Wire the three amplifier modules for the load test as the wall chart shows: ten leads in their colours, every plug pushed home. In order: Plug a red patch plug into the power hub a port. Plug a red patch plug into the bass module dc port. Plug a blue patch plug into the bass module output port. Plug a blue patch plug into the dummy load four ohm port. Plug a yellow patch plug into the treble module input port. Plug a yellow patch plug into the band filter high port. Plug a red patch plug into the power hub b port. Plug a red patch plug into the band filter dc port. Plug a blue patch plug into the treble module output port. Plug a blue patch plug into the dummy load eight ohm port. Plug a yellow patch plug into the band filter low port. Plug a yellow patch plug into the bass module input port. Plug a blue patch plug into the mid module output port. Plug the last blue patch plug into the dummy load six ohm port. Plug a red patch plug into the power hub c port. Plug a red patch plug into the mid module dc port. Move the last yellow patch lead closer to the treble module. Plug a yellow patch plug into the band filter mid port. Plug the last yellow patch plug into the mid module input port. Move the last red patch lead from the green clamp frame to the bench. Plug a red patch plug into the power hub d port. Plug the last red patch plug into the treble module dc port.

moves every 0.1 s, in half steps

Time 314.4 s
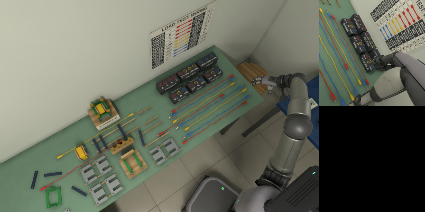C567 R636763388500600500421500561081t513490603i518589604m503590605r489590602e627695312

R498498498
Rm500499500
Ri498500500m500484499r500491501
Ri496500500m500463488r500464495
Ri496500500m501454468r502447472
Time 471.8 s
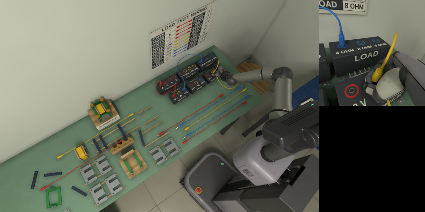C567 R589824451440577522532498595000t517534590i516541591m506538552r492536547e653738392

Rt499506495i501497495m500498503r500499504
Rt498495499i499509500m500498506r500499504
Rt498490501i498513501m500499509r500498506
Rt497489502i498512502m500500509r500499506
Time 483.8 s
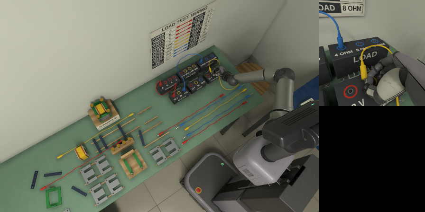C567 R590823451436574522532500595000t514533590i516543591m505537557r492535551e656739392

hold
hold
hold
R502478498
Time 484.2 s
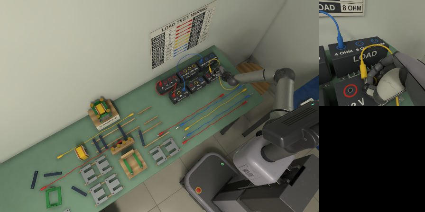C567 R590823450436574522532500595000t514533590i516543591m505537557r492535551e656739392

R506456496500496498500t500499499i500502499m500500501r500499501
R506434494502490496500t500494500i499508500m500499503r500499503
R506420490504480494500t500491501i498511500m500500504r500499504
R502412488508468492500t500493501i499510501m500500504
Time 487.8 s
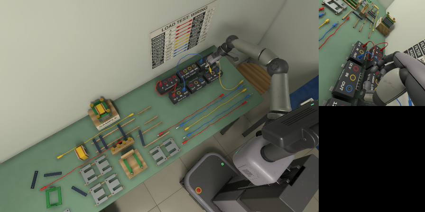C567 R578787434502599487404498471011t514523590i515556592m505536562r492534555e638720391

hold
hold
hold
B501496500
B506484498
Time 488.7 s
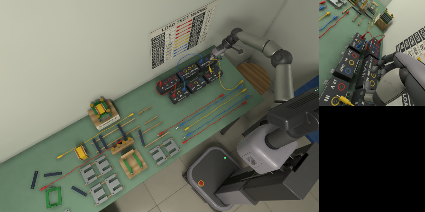C567 R586787447502599488404498471011t514523590i515556592m505536562r492534555e646721406

B508478497
hold
hold
hold
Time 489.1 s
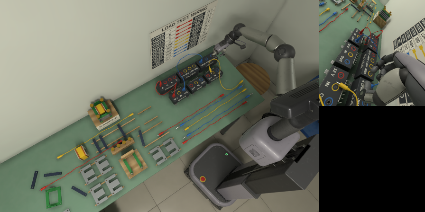C567 R591787455501599488404498472011t514523590i515556592m505536562r492534555e649720411

hold
hold
hold
hold
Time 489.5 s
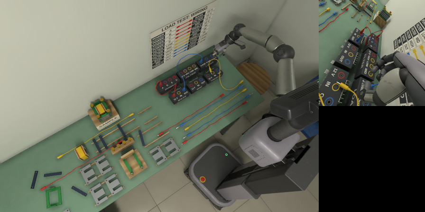C567 R591787455501599487404498472011t514523590i515556592m505536562r492534555e649721411

hold
R496518500
R494540504
R488568506500498500500
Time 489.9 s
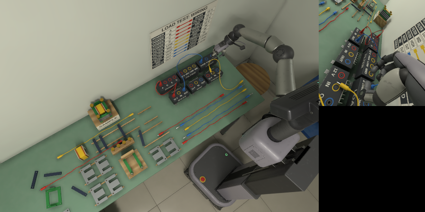C567 R591788455501599487404498472011t514523590i515556592m505536562r492534555e648722412

R482584508
R482592508
R482590506
R486578506
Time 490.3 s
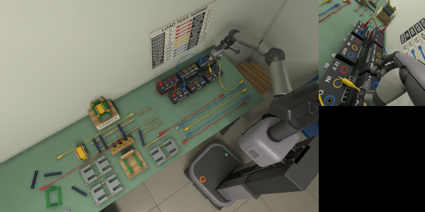C567 R588803457502599487404498471011t514523590i515556592m505536562r492534555e643731414

R488562504502498502500
R492540502
hold
R498508498500500500500
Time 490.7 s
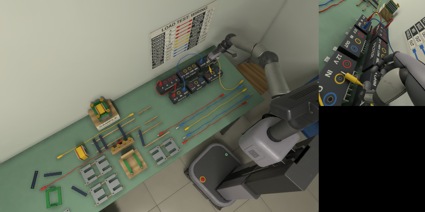C567 R586811458501599488405497470011t514523590i515556592m505536562r492534555e639738414

hold
hold
hold
R500510492500490500500
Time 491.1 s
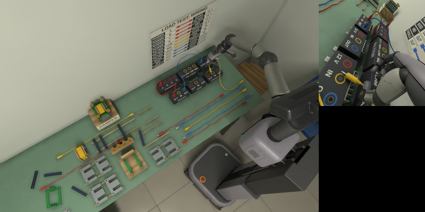C567 R586811458501599487405497470011t514523590i515556592m505536562r492534555e639738414

R500524486500480500500
R500538482498472500500
R500544482498472500500
R500544486498478500500
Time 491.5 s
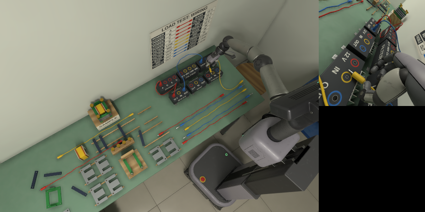C567 R586817456503599487410497457011t514523590i515556592m505536562r492534555e635744414

R500538490500486500500
R500532494
R500524496
R498516496
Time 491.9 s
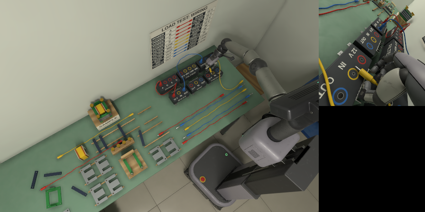C567 R586822455504599487412497453011t514523590i515556592m505536562r492534555e631751412

hold
R500502498
hold
hold
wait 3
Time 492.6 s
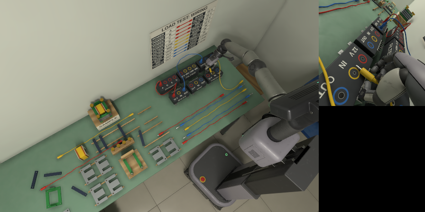C567 R586823455504599487412497453011t514523590i515556592m505536562r492534555e631752412

hold
R502498498
hold
hold
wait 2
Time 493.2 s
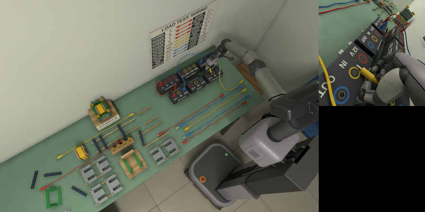C567 R587823455504599487412497453011t514523590i515556592m505536562r492534555e631752412

hold
R500496498t500504500i500496500
Rt500505500i500495500
Ri500495500
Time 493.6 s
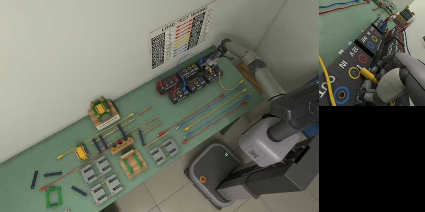C567 R587823455504599487412497453007t514526590i515553592m505536562r492534555e631752412

Ri501495500
Ri501495500
Rt500498500i500499500
Rt500501499i500497498m500500499r500500499
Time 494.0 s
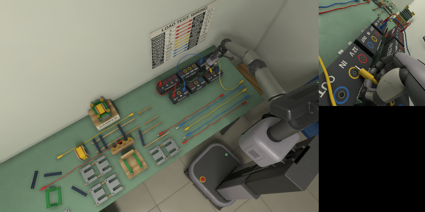C567 R587823455504599487412497454004t514527591i515549592m505536562r492534555e631752412

Rt501506497i501494496m500500498r500500497
Rt502509495i502492495m500500497
R500490496m500500497r500500498
R500482496t501509496i501492497m500500497r500500498
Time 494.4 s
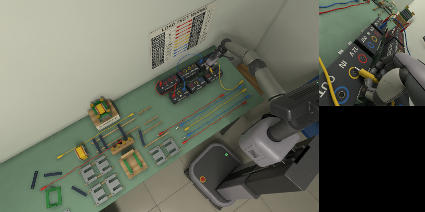C567 R587823455504599487412497453001t515528589i516547590m505536559r492534553e631752412

R502474494t501508497m500500497r500500498
R504472490r500500498
R506470488m500500497r500500498
R506472488
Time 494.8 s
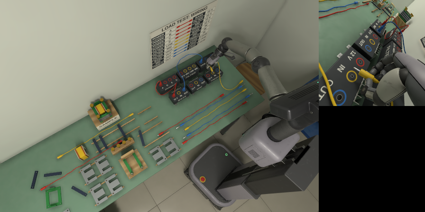C567 R587819455504599487411497454001t514529589i515547591m505536556r492534550e634746413

R504478490m500500498r500501498
hold
hold
Rm500501499r500501499
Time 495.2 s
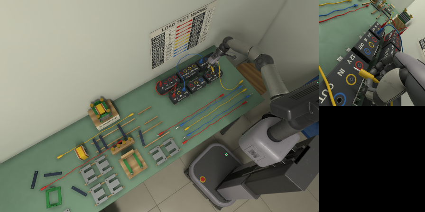C567 R588817454504599487411497454001t514529589i515547591m505536554r492535548e636743414

hold
hold
hold
R502494496512502502500
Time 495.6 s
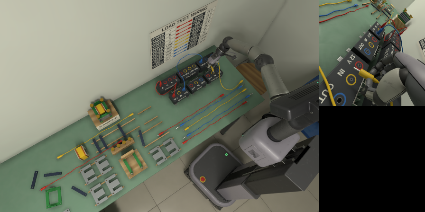C567 R588817454504599487411497454001t514529589i515547591m505537553r492536548e636743414

R504490494524506506500
R506486492536510510500
R508482490542512513500
R506482488546512513500
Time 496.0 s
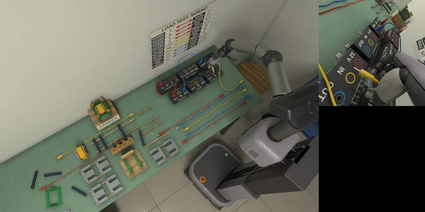C567 R588816454500600502410500457001t514529589i515547591m505537553r492536548e645733414

R504482488546512513500
R504482488548512513500
R504482490548512513500
R504484490548512515500
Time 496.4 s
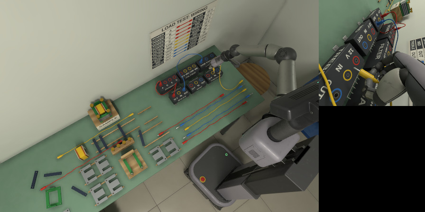C567 R589813453493596527407504464001t514529590i515547591m505537553r492536548e656725412

R504484490546512515500
R504484490546512515500
R502484490546514513500
R502486490548514513500
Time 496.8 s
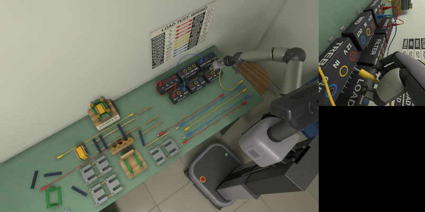C567 R589811453488587548405504470001t514529590i515547591m505537553r492536548e664723410

R504488492548514513500
R504490492548512513500
R504490492548512513500
R504494492548512513500
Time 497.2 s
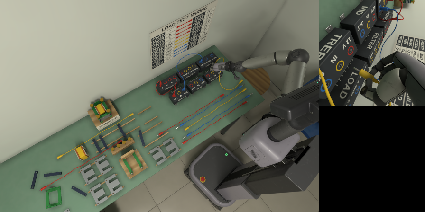C567 R590809453487569571402503479001t514529589i515547591m505537553r492536548e668725409

R502498492546512513500
R502508494544512513500
R502518494538510511500
R502526496526508510500e484544512
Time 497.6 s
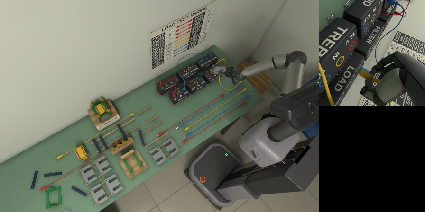C567 R590808452487551585401501485001t514529589i515547591m505537553r492536548e668730410

R500530496e484534510
R498522496e490522506
hold
hold
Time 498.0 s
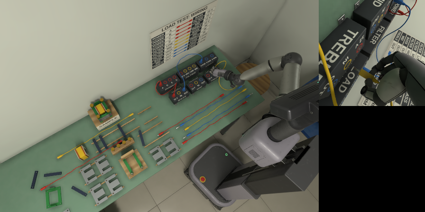C567 R591813452488543589401498488001t514529589i515547591m505537553r492536548e666735411

hold
hold
R500504500
R500508502
R500510502
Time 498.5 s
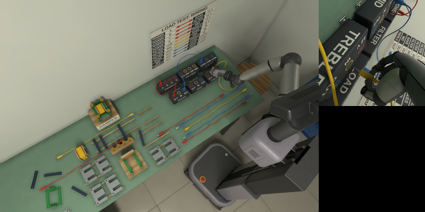C567 R591813452488543589401498487001t514529589i515547591m505537553r492536548e666735411

R500510500
R500512500
R500514498
R500516498
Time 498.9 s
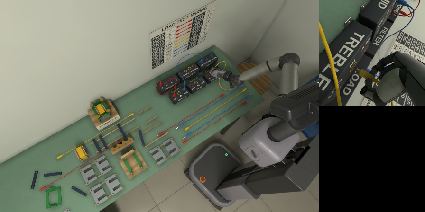C567 R591815453488543589401498487001t514529589i515547591m505537553r492536548e665736412

R500516498
hold
hold
hold
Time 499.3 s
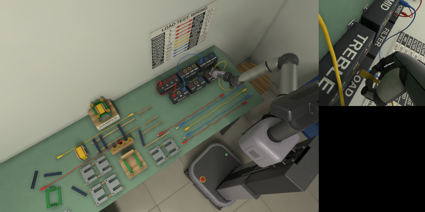C567 R591817452488543589401498487001t514529589i515547591m505537553r492536548e664737412

R500504500500500498500t503508497m500501499r500501499
hold
hold
R500504498500500504500t503510495i502490494
